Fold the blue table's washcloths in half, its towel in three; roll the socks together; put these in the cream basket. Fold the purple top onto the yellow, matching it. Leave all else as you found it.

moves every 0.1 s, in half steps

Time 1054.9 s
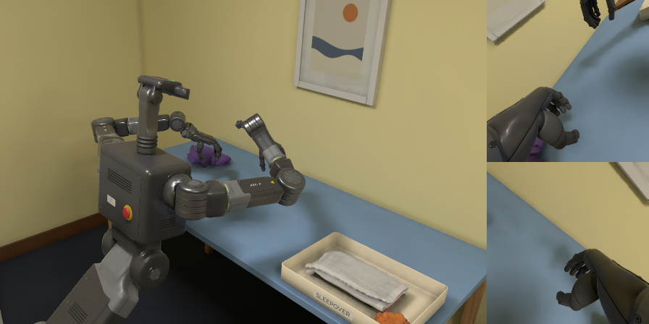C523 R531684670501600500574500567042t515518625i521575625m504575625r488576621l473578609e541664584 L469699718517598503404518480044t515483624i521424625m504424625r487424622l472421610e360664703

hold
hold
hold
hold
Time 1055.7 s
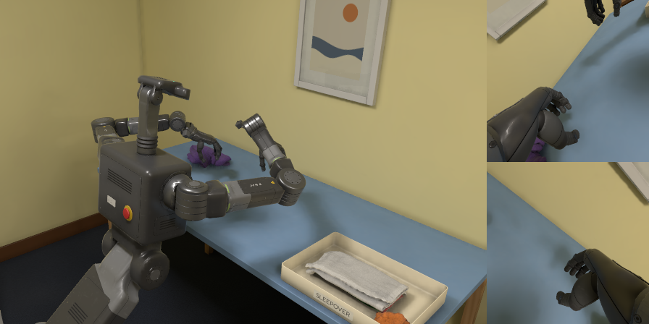C523 R531684670501600500574500567042t515518625i521575625m504575625r488576621l473578609e540664585 L469699722517598505405518475045t515483624i521423625m504423625r487423621l472420610e360664703

L494502572502466498500
L496502572502466498500
L496502572502466498500
L496502570502466498500
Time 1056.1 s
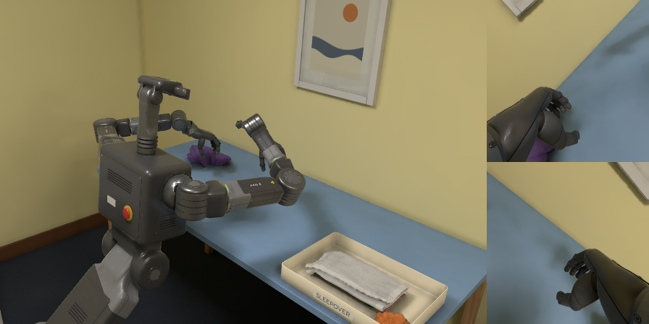C523 R530684670501600499574500567042t515518625i521575625m504575625r488576621l473578609e540664585 L468700737517598509414519454047t515484624i521422625m504423625r487422621l472420610e362664704

L496502570504466498500
L496502572504466498500
L496502570504466498500
R500498498 L496500570504466498500
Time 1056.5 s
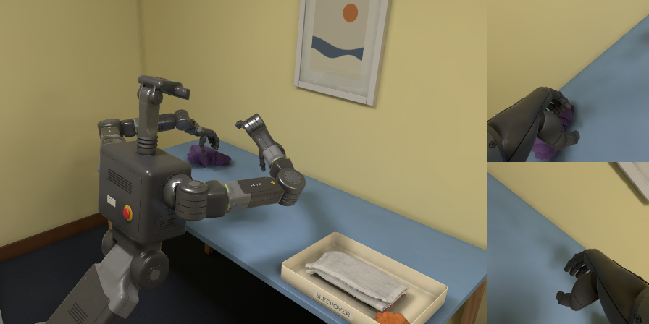C523 R531684670501600499574500567042t515518625i521575625m504575625r488576621l473578609e540664585 L467701752515598515427521435047t515484624i521422625m504423625r487422621l472420610e366666705

L496500570504466498500
L496502572504468498500e536500510
L496502570502468498500
L496500572502466498500
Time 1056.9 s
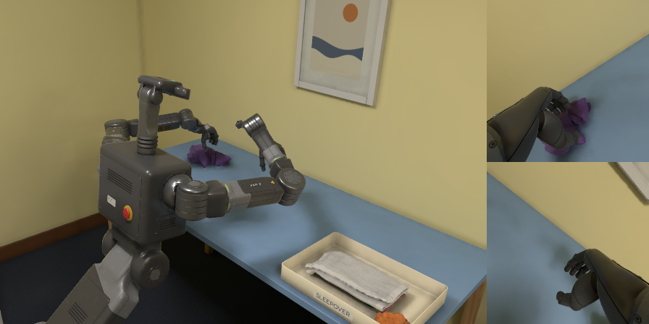C523 R531684670501600500574500567042t515518625i521575625m504575625r488576621l473578609e540664585 L466702767513597519444523420047t515484624i521422625m504423625r487422621l472420610e372666707

L496502570504466498500
L496500572504466498500
L496500572504466498500
L496500566504468498500
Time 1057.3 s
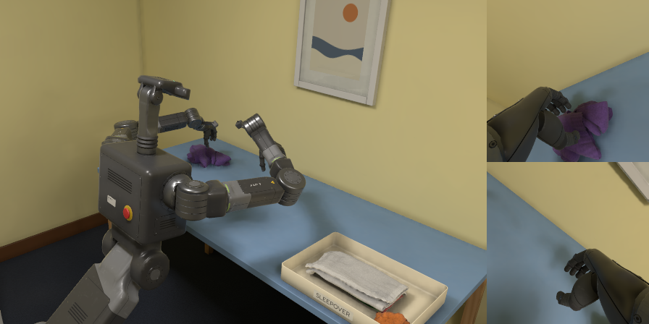C523 R531684670501600499574500567042t515518625i521575625m504575625r488576621l473578609e540664585 L465703782509597523464525410047t515484624i521422625m504423625r487422621l472420610e382667708

L498500542502478498500
hold
L498494500502498500500
hold
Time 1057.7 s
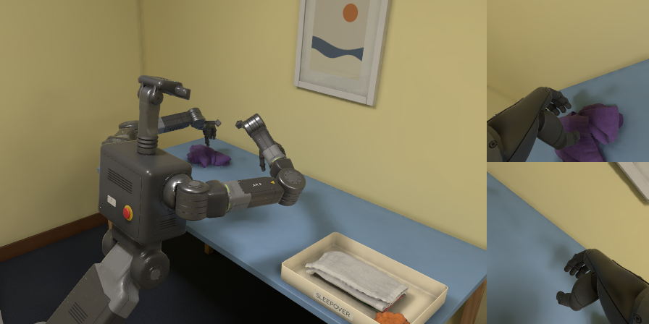C523 R530684670501600500574500567042t515518625i521575625m504575625r488576621l473578609e540664585 L465703786508597525471526408047t515484624i521422625m504423625r487422621l472420610e387668709

L500496496
L504506504496506502500
L512518520490512504500
L514528530486518506500
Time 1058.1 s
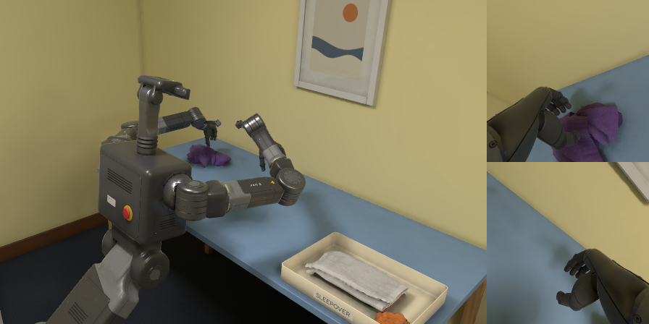C523 R530684670501600500574500567042t515518625i521575625m504575625r488576621l473578609e540664585 L466705789507598520466521409047t515484624i521422625m504423625r487422621l472420610e389668709

L514534530484520508500
L508536520486520506500
L504536510490514504500
L500540502494508502500
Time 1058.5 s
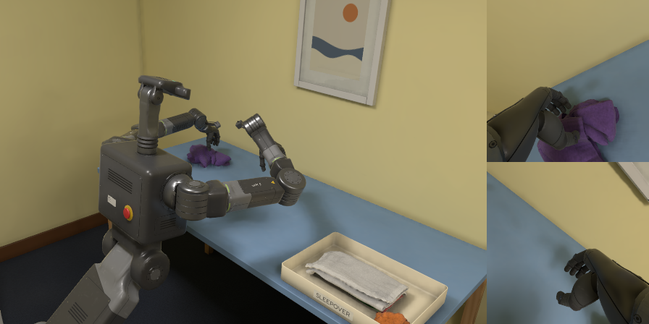C523 R531684670501600499574500567042t515518625i521575625m504575625r488576621l473578609e540664585 L468713793505599510454511412047t515484624i521422625m504423625r487422621l472420610e400669708

L500544498498504502500
L498536496
hold
L500500496
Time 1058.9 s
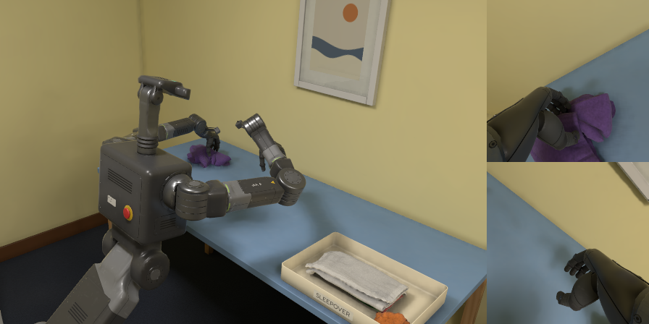C523 R530684670501600499574500567042t515518625i521575625m504575625r488576621l473578609e540664585 L467720792505599509453510412047t515484624i521422625m504423625r487422621l472420610e401672707

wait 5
L500494496
hold
hold
hold
L500498496t500497500i500503500m500503500r500503500l500501500
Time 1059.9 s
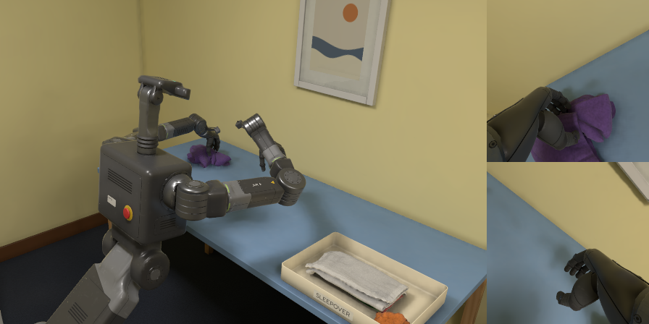C523 R531684670501600499574500567042t515518625i521575625m504575625r488576621l473578609e540664585 L468719792505599509453511412047t515484624i521422625m504423625r487422621l472420610e401672707

L500500496t500494500i500505500m500505500r500505500l500504500
L498502496i500505500m500505500
L498502496t500495500i500505500m500505500r500505500l500504500
L498502496t500496500i500505500m500505500r500505500l500504500
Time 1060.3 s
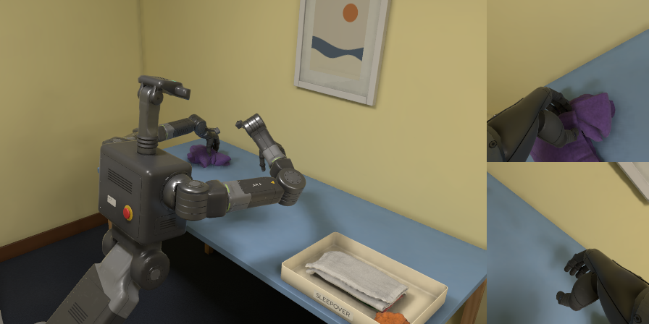C523 R531684670501600499574500567042t515518625i521575625m504575625r488576621l473578609e540664585 L467720792505599509453511412034t515478624i521429625m504429625r487428622l472424610e401672707

L498502494t500496500i500505500m500505500r500505500l500504500
Lt500496500i500505500m500505500r500505500l500504500
Lt500496500i500505500m500505500r500505500l500505500
Lt500495500i500506500m500505500r500505500l500505500
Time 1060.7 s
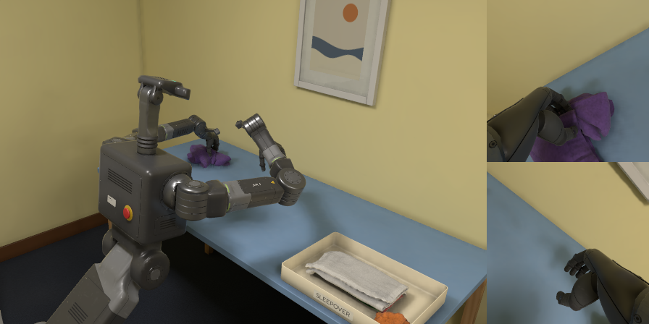C523 R530684670501600500574500567042t515518625i521575625m504575625r488576621l473578609e540664585 L467721792505599510453511412024t515474625i521435626m504435625r487434622l472430610e401672707

Lt500495500i500506500m500505500r500505500l500505500
Lt500495500i500506500m500505500r500505500l500506500
Lt500495500i500506500m500505500r500505500l501506500
Lt500494500i500506500m500506500r500505500l501506500
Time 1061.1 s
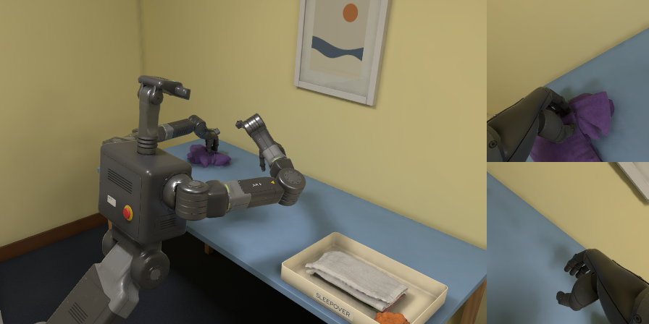C523 R531684670501600499574500567042t515518625i521575625m504575625r488576621l473578609e540664585 L467721792505599509453511412012t515469625i521442626m504441626r487440622l472437610e401672707

Lt500494500i500506500m500506500r500506500l500506500
Lt500494499i500507499m500506499r501506500l500506500
Lt500492499i500508499m500506499r501506500l500506500
Lt500495499i500508498m500507499r500506500l500506500
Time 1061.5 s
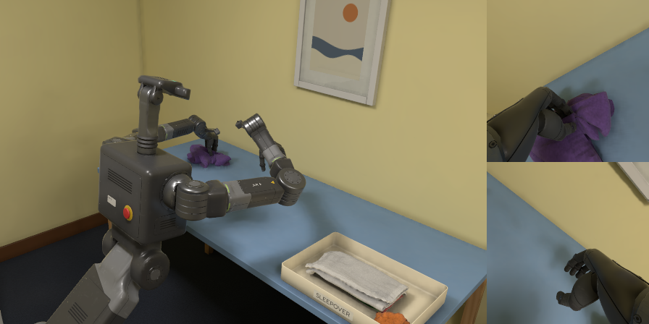C523 R531684670501600499574500567042t515518625i521575625m504575625r488576621l473578609e540664585 L467721792505599509453511412007t515468626i522446627m504446626r488446622l472444610e401672707

Lt500496499r500506499l500506499
Li499504499m500507499r500506499l500506499
Lt502481495i499508497m500504497
Lt503469489i498514494m501506495
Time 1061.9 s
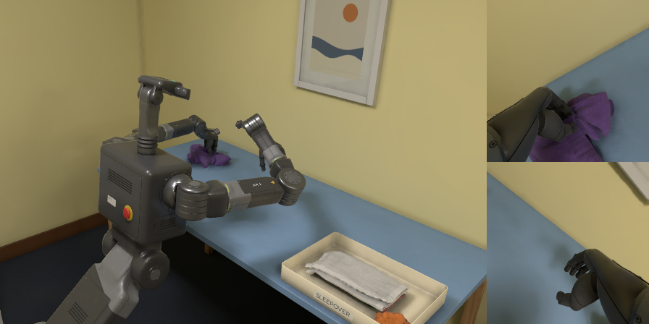C523 R531684670501600499574500567042t515518625i521575625m504575625r488576621l473578609e540664585 L467721792505599509453511412005t514469626i522448626m504448626r487452622l472451609e401672707

Lt505461483i498520491m501509494
hold
L500488496
L502466494e498482502
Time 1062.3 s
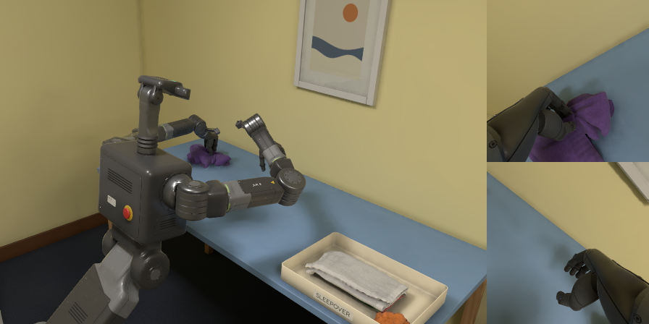C523 R531684670501600499574500567042t515518625i521575625m504575625r488576621l473578609e540664585 L467720792505599509453510412004t514466625i520447626m504447626r487451622l472451609e401672707

L502446492i499521491e494472504
L502434492
L502434490
L504434490
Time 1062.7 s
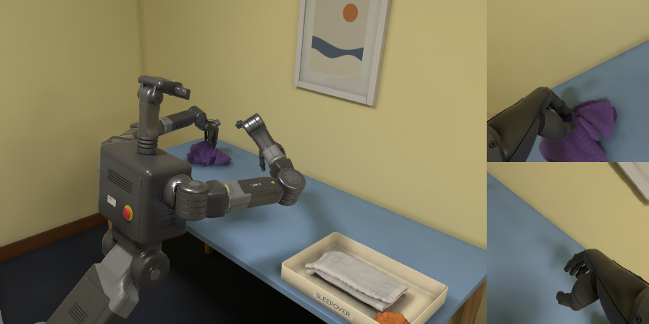C523 R530684670501600500574500567042t515518625i521575625m504575625r488576621l473578609e540664585 L468708791505599510453511412004t514467625i522449626m503447626r487451622l472451609e399667708

L502436490t505463483
L502436490
L502444492
L500466494
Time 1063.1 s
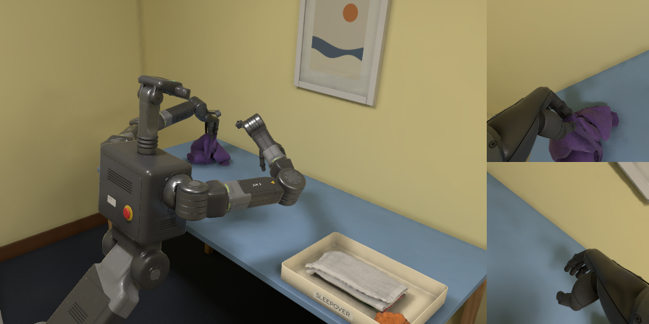C523 R531684670501600500574500567042t515518625i521575625m504575625r488576621l473578609e540664585 L468697790505599510453511412004t514467625i522449626m503447626r487451622l472451609e399662709

hold
hold
L500496498
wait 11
R496500496500500502500
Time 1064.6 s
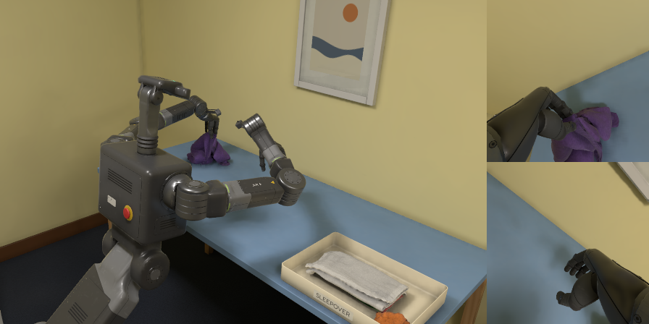C523 R531684670501600499574500567042t515518625i521575625m504575625r488576621l473578609e540664585 L468697790505599509453511412004t514467625i522449626m503447626r487451622l472451609e399662709

R492502498502500506500
R486506498504498512500e502504496
R480508498504498518500e504502492
R474510496504498522500e504504490
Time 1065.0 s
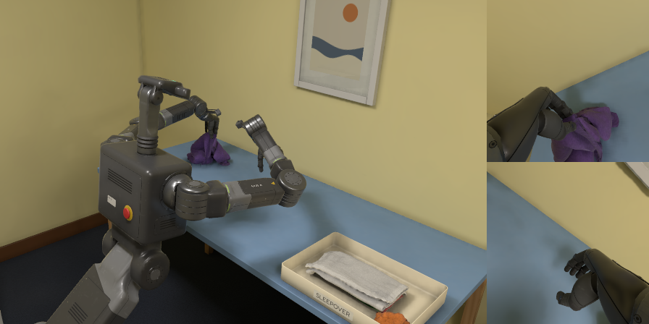C523 R528685670493600501573504568042t515518625i521575625m504575625r488576621l473578609e541665584 L468697790505599509453510412004t514467625i522449626m503447626r487451622l472451609e399662709

R466512496506498526500e504508490
R458512496506498532500e506510488
R452512494506498540500e506512486
R446508492506500546500e506512482
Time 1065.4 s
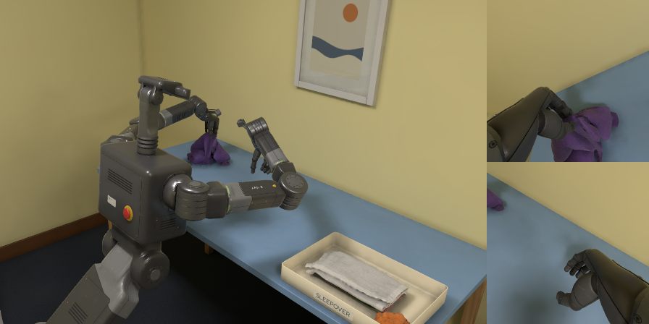C523 R519688670472596504570517569042t515518625i521575625m504575625r488576621l473578609e542667581 L468697790505599509453510412004t514467625i522449626m503447626r487451622l472451609e399662709

R442502488506502550500e508512478
R436496486506502554500e508512476
R432490484504504560500e508514476
R430480482502508566500e508514474
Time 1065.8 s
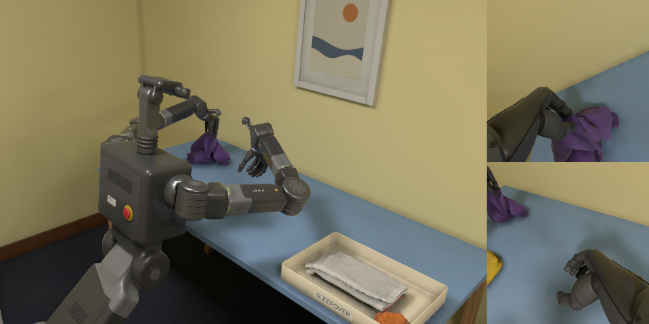C523 R505687668439579508561539569042t515518625i521575625m504576625r488576621l473578609e544669576 L468697790505599509453511412004t514467625i522449626m503447626r487451622l472451609e399662709

R432470478500510572500e510516468
R434456476498512578500e508516468 L500496496
R440444474494514580500e508518468
R448432474490516584500e506518468
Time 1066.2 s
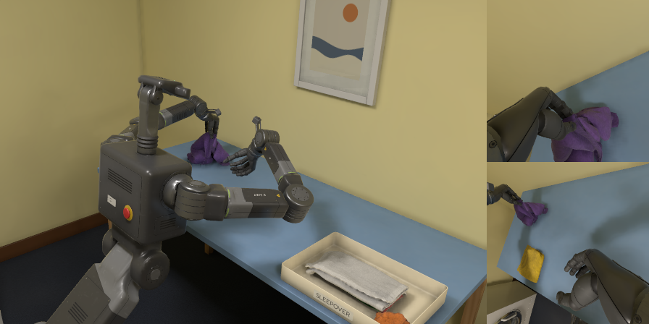C523 R490678664409539514538567564042t515518625i521575625m504576625r488576621l473578609e546672570 L468697790505599509453511412004t514467625i522449626m503447626r487451622l472451609e399662709

R460424474486516588500e506518466
R472414476482518592500e506516462
R490410478476518596500e506516460
R506408480472518598500e504516460
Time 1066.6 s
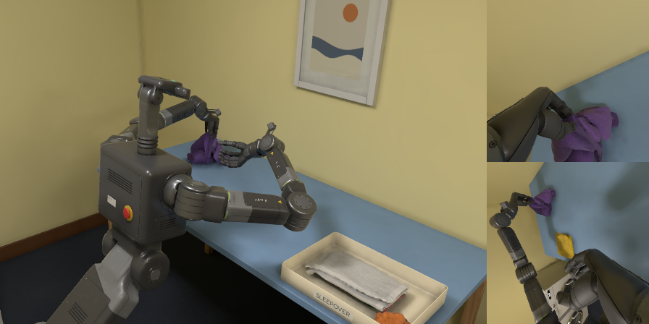C523 R484660660405481525497585552042t515518625i521575625m504576625r488576621l472578609e547675562 L468697790505599509453510412004t514467625i522449626m503447626r487451622l472451609e399662709

R524408484468518598500e504516460
R542412486464518600500e502514458
R558418488462516600500e502512458
R570426490460514600500e500510456
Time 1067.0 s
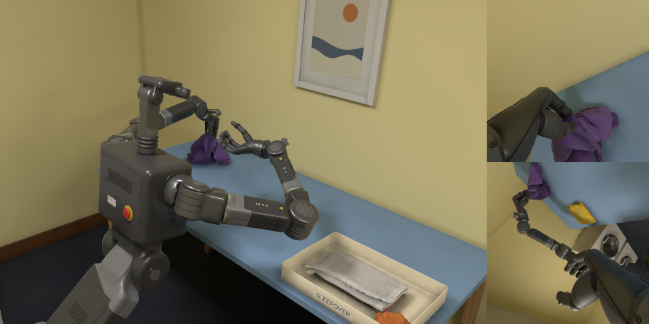C523 R493640659440435546445576535042t515518625i521575625m504576625r488576621l472578609e548677553 L468697790505599509453511412004t514467625i522449626m503447626r487451622l472451609e399662709

R578436492458512598500e500508458
R586448494458512598500e500504458
R590466494456510598500e500504456
R590482492456506596500e498502458
